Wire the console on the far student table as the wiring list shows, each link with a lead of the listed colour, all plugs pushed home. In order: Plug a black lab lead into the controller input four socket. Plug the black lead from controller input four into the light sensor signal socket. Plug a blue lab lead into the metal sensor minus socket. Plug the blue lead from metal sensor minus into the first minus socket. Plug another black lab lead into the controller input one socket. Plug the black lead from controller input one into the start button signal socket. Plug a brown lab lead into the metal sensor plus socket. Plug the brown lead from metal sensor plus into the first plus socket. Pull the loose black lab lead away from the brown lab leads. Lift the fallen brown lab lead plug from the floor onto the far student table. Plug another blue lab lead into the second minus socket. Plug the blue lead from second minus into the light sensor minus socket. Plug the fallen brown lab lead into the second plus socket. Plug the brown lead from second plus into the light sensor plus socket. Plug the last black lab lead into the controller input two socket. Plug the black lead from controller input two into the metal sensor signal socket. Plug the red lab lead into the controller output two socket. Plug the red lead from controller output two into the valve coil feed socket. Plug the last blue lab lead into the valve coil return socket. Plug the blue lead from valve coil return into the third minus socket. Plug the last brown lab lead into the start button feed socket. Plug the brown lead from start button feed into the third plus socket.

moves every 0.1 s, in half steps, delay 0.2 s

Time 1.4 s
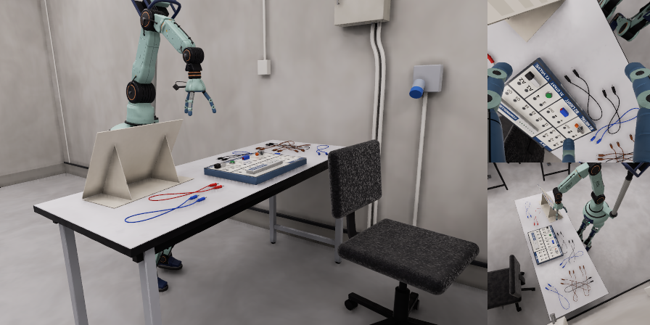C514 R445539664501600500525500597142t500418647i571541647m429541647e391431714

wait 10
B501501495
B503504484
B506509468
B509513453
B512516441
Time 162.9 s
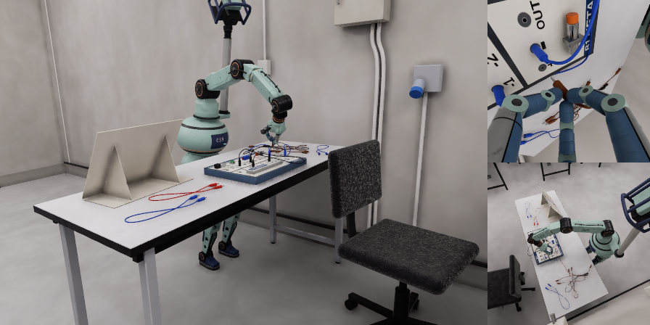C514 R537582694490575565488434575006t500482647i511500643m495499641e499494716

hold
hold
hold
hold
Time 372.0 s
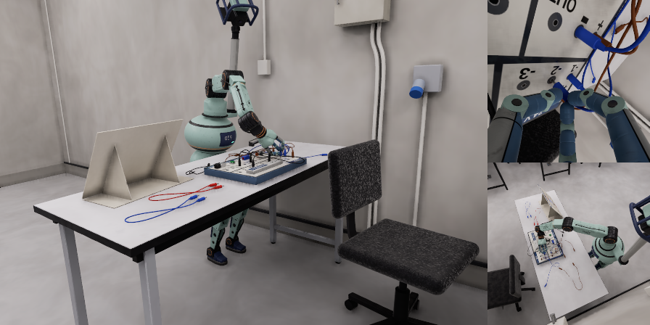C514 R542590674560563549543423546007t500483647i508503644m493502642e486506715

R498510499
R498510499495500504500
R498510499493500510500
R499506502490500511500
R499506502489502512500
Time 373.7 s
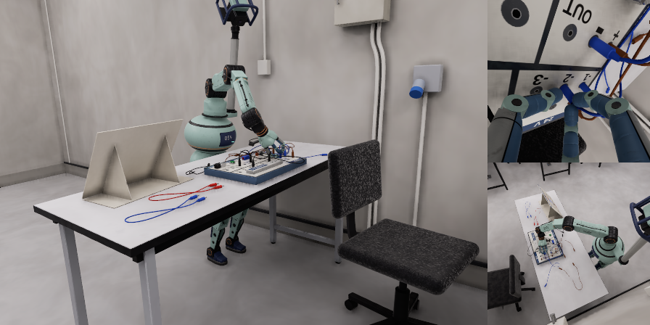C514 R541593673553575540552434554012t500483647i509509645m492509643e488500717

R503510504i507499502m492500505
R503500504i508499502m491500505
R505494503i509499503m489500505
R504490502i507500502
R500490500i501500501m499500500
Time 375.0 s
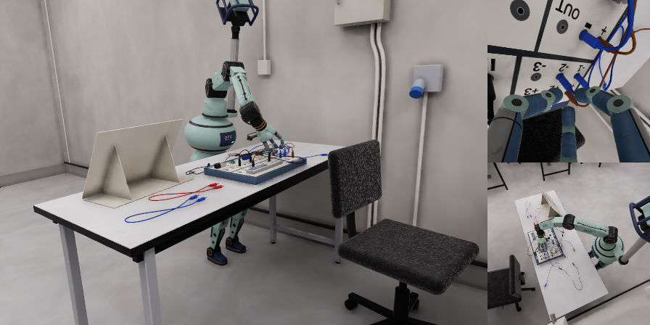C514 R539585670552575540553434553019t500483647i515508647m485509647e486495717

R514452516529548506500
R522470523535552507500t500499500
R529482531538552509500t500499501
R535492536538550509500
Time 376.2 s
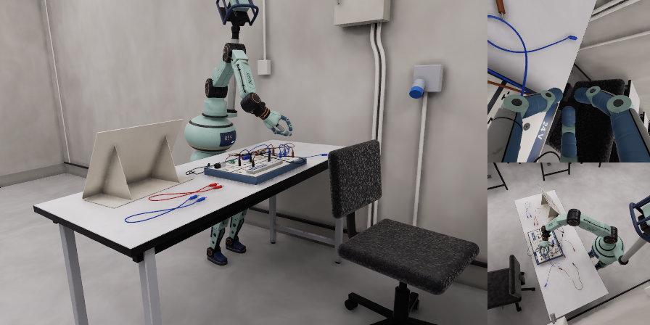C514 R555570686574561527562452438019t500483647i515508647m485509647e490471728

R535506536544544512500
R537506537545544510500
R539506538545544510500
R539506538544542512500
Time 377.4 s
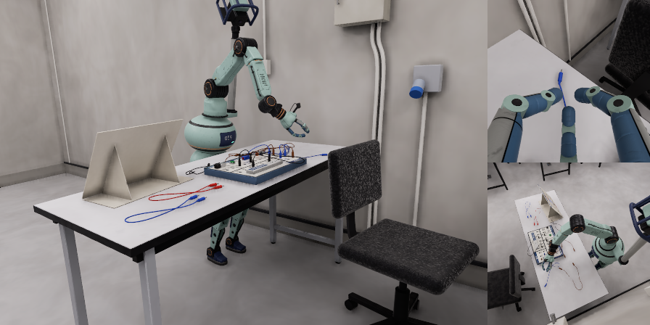C514 R581574710579560510474548416019t500483647i515508647m485509647e505464743

R537524533545544510500
R533530527543546509500
R530536520543546509500
R523542512541546508500
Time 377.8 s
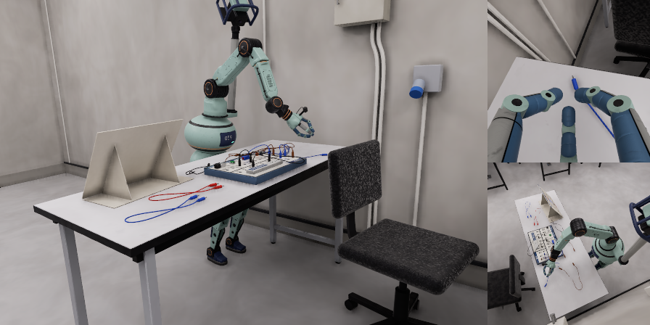C514 R590578718578562505448570451019t500483647i515508647m485509647e511465748

R517548507537544508500
R514554503524530506500
R513554500510512503500
R507534499
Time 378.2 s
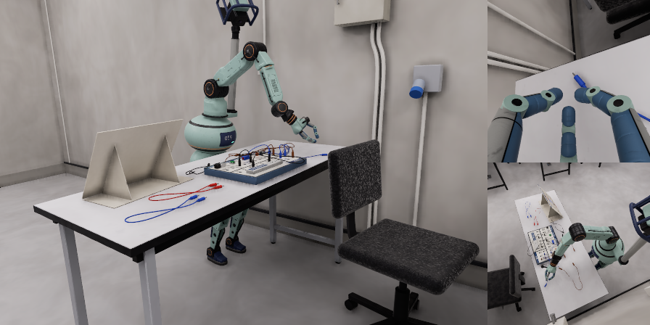C514 R595587720575566499434575494019t500483647i515508647m485509647e517470749

R502512501500500500500
R500500500
hold
R505504498
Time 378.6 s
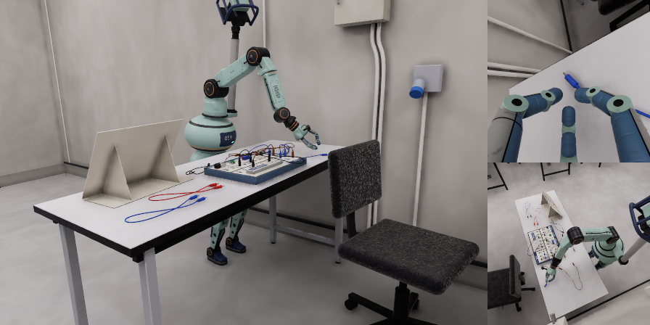C514 R597595720574567498433574502019t500483647i515508647m485509647e521476748

R526526498
R544546498498500499500
R536548501
R518536500
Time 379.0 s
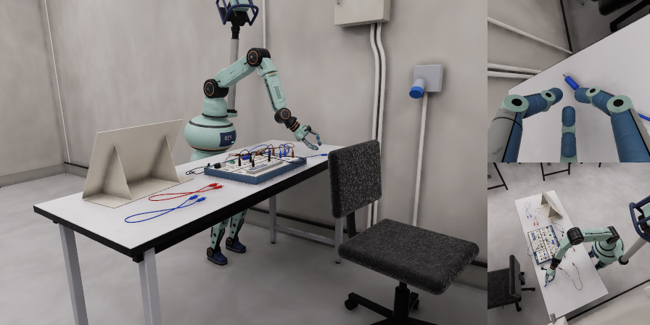C514 R599597720574567498433574502019t500483647i515508647m485509647e522479748

R504526500
R500520500
R500512500
Ri501503501m500504501
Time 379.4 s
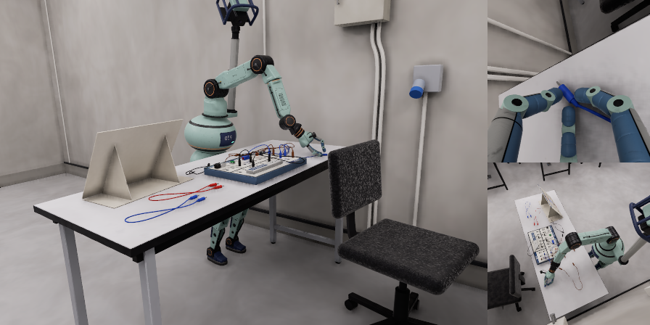C514 R604605720575567498433575501018t500483647i515507646m485507647e526487747

Ri501505502m500505501
Rm500506501
Ri489497499m511497498
Ri482493489m519493489
Ri483494490m517493490
Ri490498493m510498493
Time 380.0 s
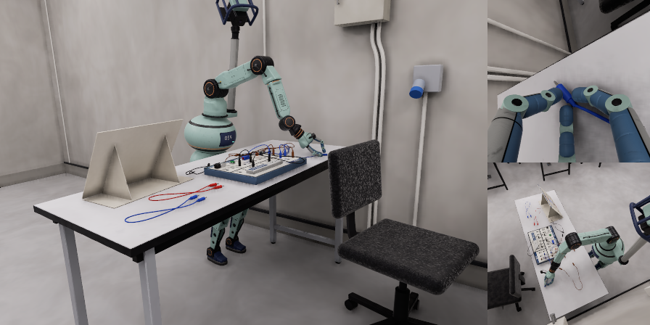C514 R604606720575566498434575501015t500482647i513504646m486504646e526488747

Ri490501495m510501495
hold
Rm510500496
hold
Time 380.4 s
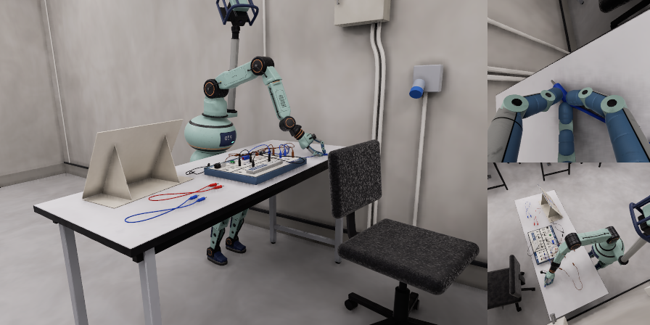C514 R604607720574567498433575501007t500483647i508501643m491501643e526488747

hold
hold
R500496500
R500490500
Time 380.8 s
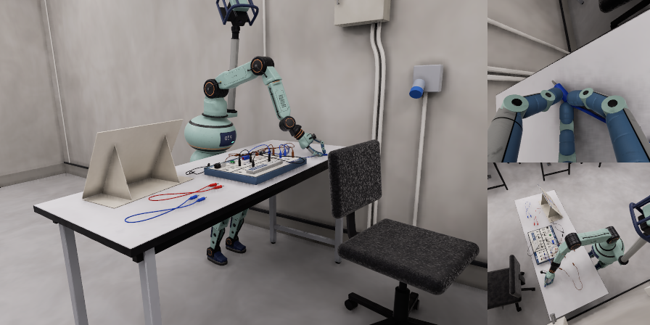C514 R604607720574567498433575501007t500482647i508502643m491502643e526488747

R500482500
R500472500500498500500
R493450496492492498500
R488428493483482498500
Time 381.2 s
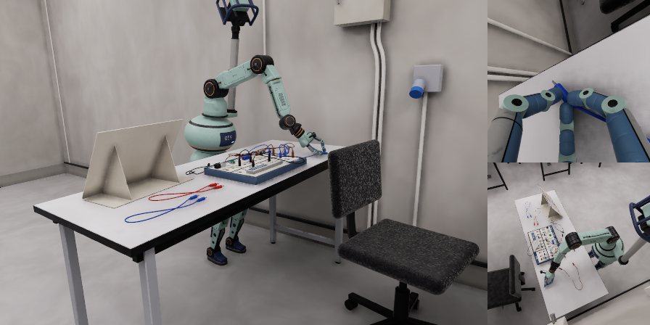C514 R604604720575567498433575501007t500483647i508502643m491502643e526486747

R487420491471468496500
R485424490461458493500
R483428489456456493500
R478430486455456492500
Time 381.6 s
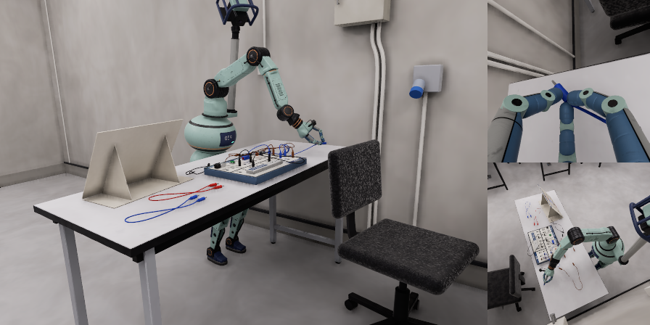C514 R602589719576565500437574477007t500483647i508502643m491502643e521476749

R469434481455458492500
R459440474454458494500
R448452466453458495500
R437466460452460497500
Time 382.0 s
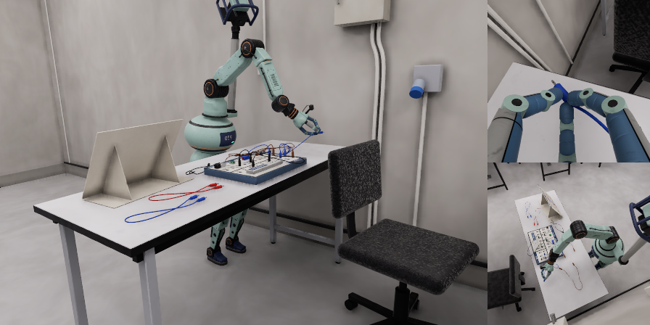C514 R596574715579561502455561435007t500482647i508502643m491502643e514465749

R428480456451460499500
R424492456453458500500
R423498453453458500500
R424498451453458500500
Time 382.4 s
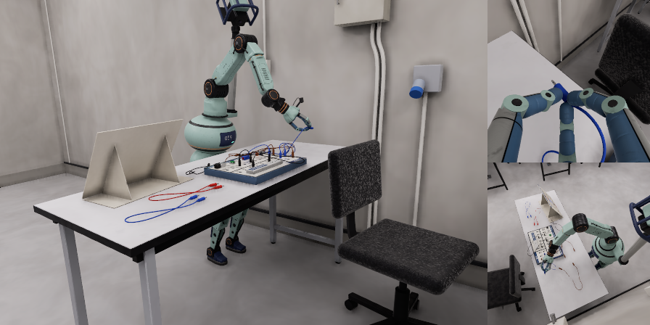C514 R581567707579561504480531407007t500482647i508502643m491502643e504459747

R423498453453458500500
R423500453454458501500
R423500453454458501500
R425500454453458500500
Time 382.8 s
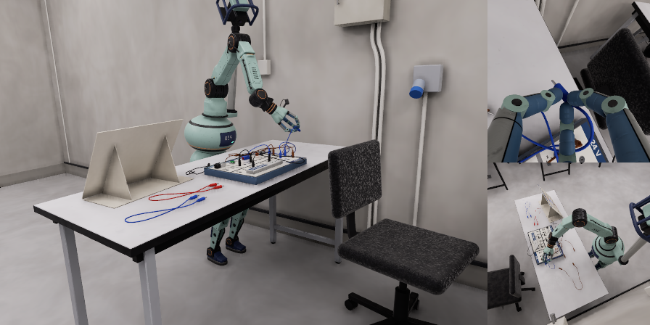C514 R567567698578563505507500400007t500482647i508502643m491502643e496458742

R427500455453458500500
R427500455454456501500
R427500455454456501500
R427500455454456501500
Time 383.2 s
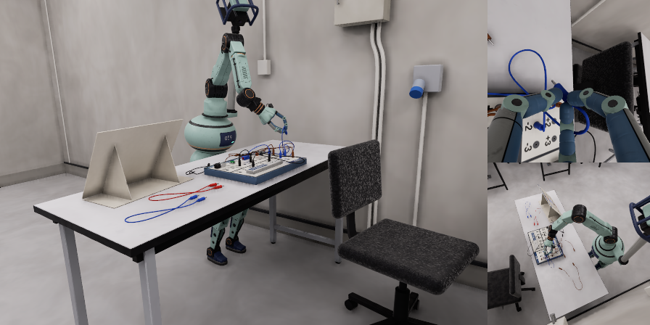C514 R548567687575566506541462417007t500482647i508502643m492502643e487459737

R427500455456456502500
R428500456456456502500
R430502457456456502500
R430506457458454503500
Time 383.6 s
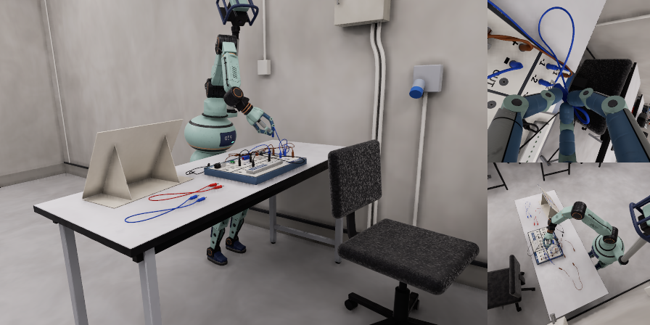C514 R533567678572569508562441447007t500483647i508502643m492502643e479461732

R432516457460452504500
R437530460464452504500
R456554472474464502500
R474572484486480501500
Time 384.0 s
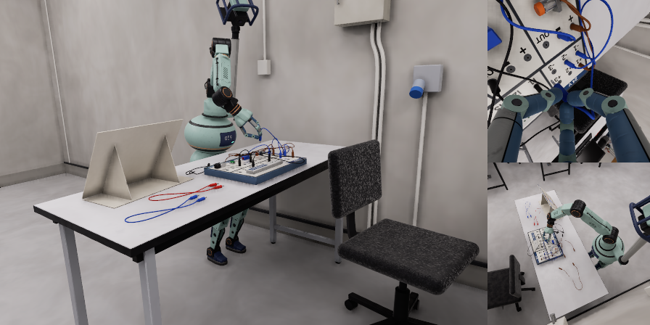C514 R516569668567574510574433498007t500483647i508502643m492502643e472465727

R489568494
R498552499
R502530501
hold
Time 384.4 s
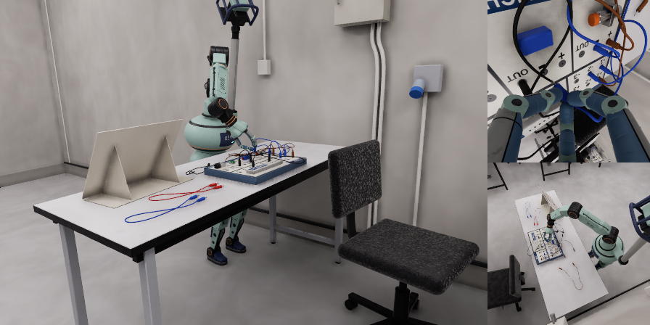C514 R511583665565575512574434514007t500482647i508502643m492502643e469476720

hold
hold
R499504497500500496500
R498508495501500489500
R497510494500500487500
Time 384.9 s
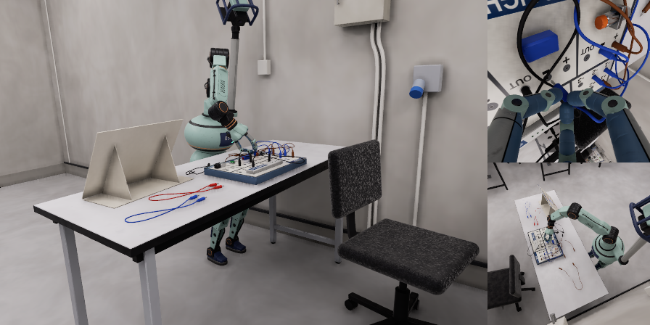C514 R511586665565575512574434514007t500482647i508502643m492502643e470478719

R497510496499500488500
R499508497499500493500
R500508500502500496500
R500506500
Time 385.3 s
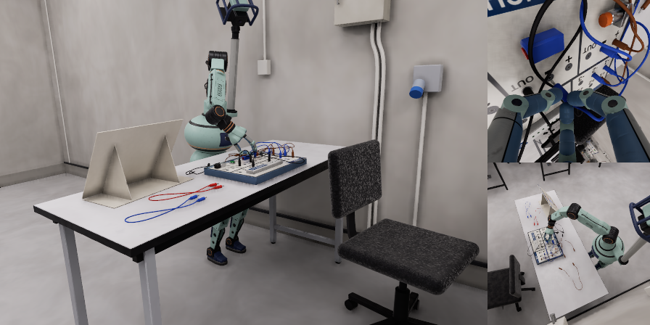C514 R510587664571570512569429514007t500482647i508502643m492502643e468482717

R500506500
R500508500
hold
R500504500
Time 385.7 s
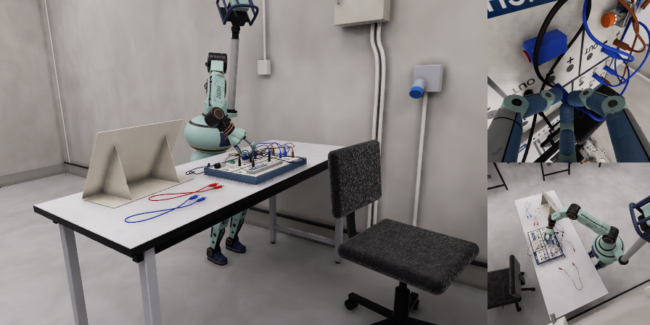C514 R510589664572569513567427513007t500482647i508502643m492502643e467484716

hold
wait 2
R500504500
R500508500499500502500
R498512499498500508500
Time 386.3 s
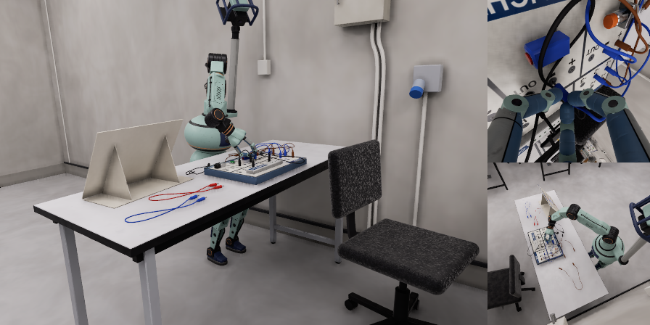C514 R510590664572569513567427513007t500482647i508503643m492502643e467485716

R499514502497500514500
R499516502
R500516500500500504500
R498518499
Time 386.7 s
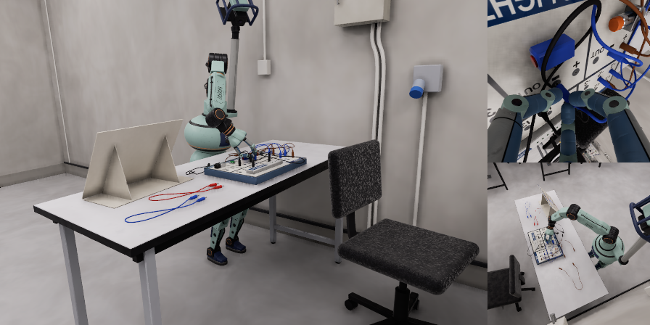C514 R510591664568572512571431514008t500482647i509504643m492504644e468484717

R500520500i490495494
R500524500m510494494
R502520501
R502520501m509494495
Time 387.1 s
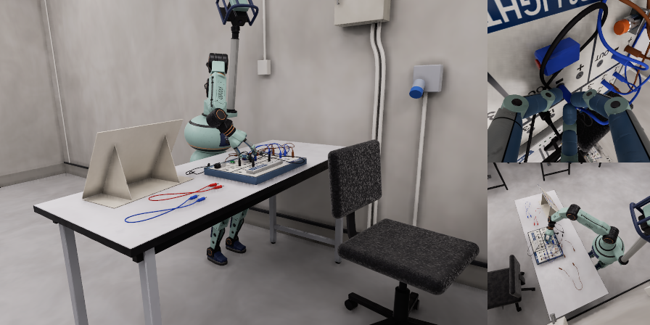C514 R510593663567573511572432514010t500483647i509506644m492506644e468485716

hold
hold
hold
R504508502i507500504m491501504
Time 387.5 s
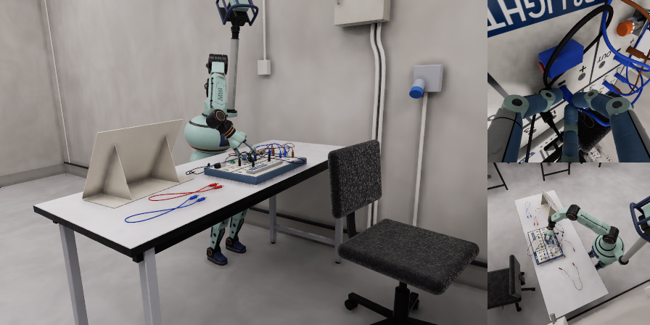C514 R509594663567573511572432515011t500483647i509508643m492508644e468486716

R504498502i508500504m490501504
R504494502i510501505m489501504
R503490499m492501503
R500490500i500501500m499500500
R498490499m503500499
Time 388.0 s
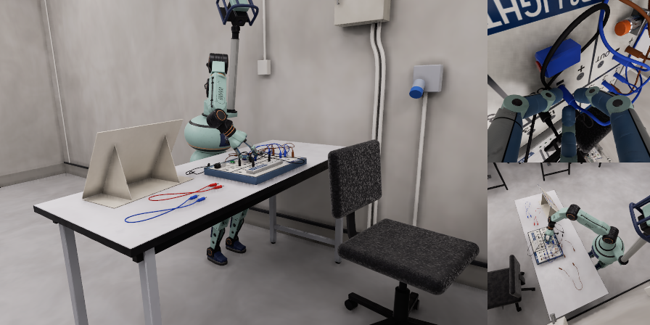C514 R510593664567574512572432514019t500483647i516508647m484508647e468485716

R494486499
R490480497i498500499
R480470496
R473458495499498502500
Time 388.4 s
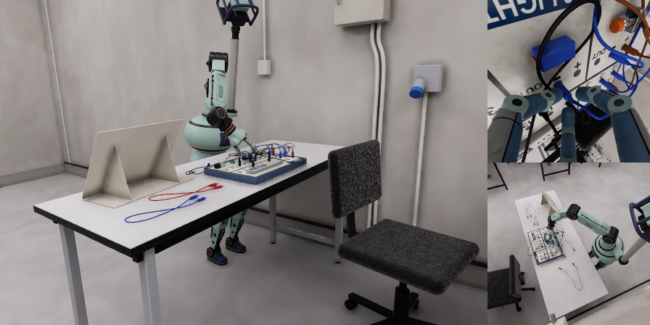C514 R509591664567574511572432514020t500483647i516509647m484509647e468483717

R483432498499494511500
R501412507500490525500
R525420534501482541500
R544446562504476552500
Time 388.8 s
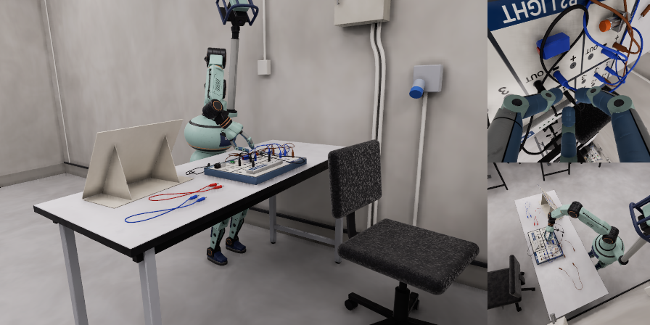C514 R505581663564576512574435516019t500483647i515509647m485509647e467476720

R552474577503474558500
R552494582499472558500
R554502583494470558500
R556506583488468557500
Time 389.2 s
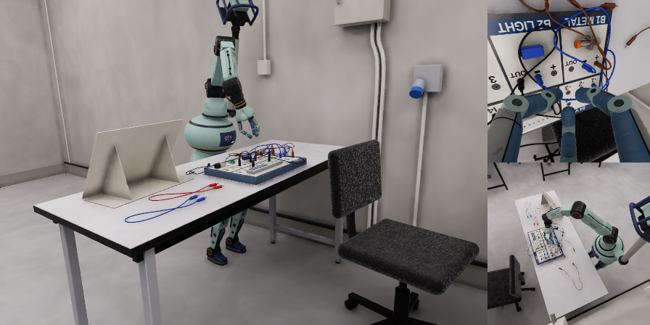C514 R512569674532593521589464527019t500483647i515509647m485509647e479462731

R556508583482466552500
R555508585477464549500
R552508586474462545500
R551508583471460539500
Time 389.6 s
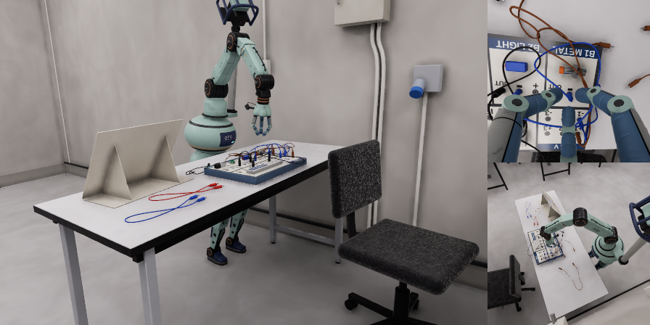C514 R522570692488598514587504549019t500483647i515509647m485509647e496457744

R548510584467456532500
R548510584465454527500
R545510582467452519500
R544510584468448515500
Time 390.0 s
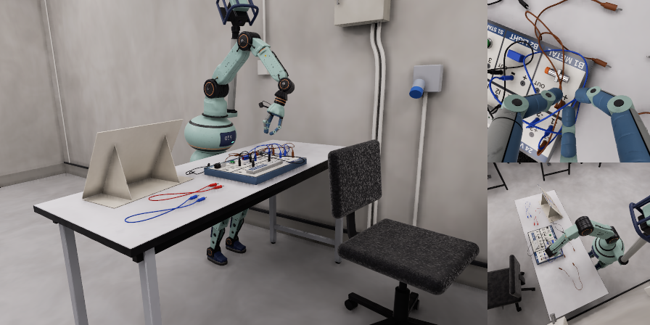C514 R532572710459590485563540567019t500483647i515509647m485509647e511455759

R542510583469444508500
R542512583471444503500
R542518583477444497500
R542532579480442494500
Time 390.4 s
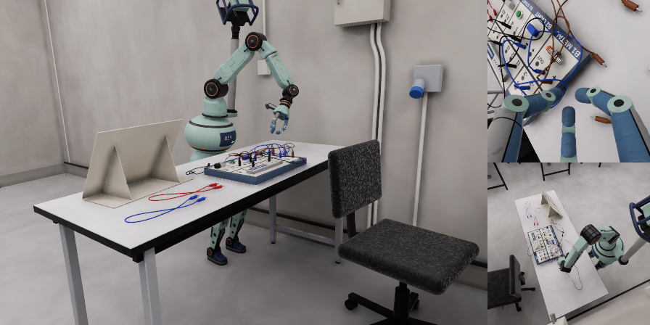C514 R541573724460578452534561571019t500483647i515509647m485509647e520454775

R533560553487448491500
R524582528492458489500
R512582504497476494500
R503568490501490498500
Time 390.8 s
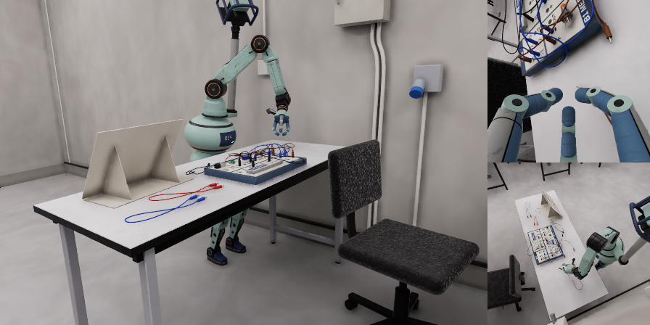C514 R552581742491567427503574567019t500483647i515509647m485509647e528457787

R498538490
R497512496501500498500
hold
hold
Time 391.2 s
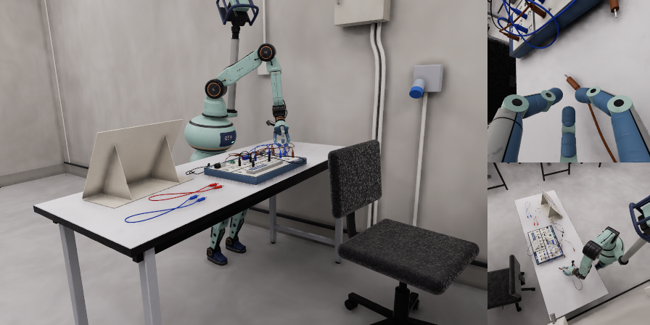C514 R554595741501566425497575566019t500483647i515509647m485509647e536468786

R504524475
R507548456502498501500
R505548464
R502534483
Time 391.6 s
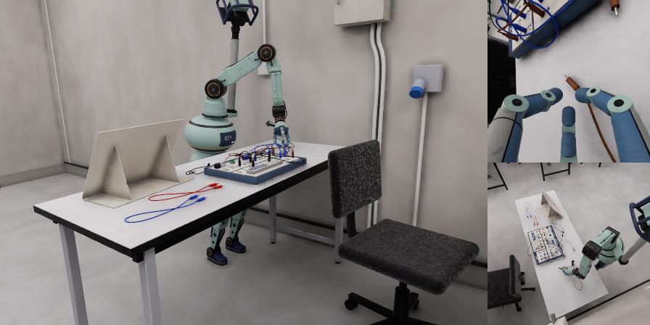C514 R554597740502566425498575566019t500483647i515509647m485509647e536470784

R500524496
R498520499
hold
hold
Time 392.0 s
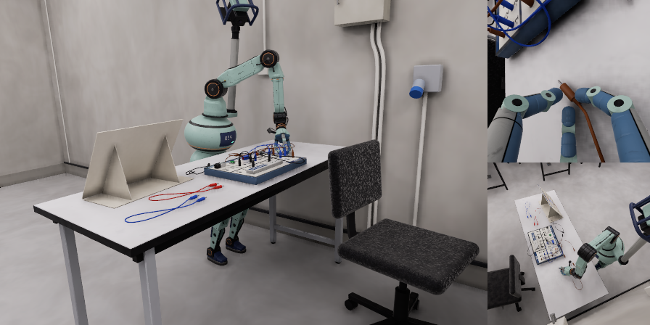C514 R555605734502567426497574567019t500483647i515509647m485509647e539478780

Rm500504501
Ri501504501m500505501
Ri489496498m511497498
Ri482492490m518493490
Ri484493490
Ri488495491
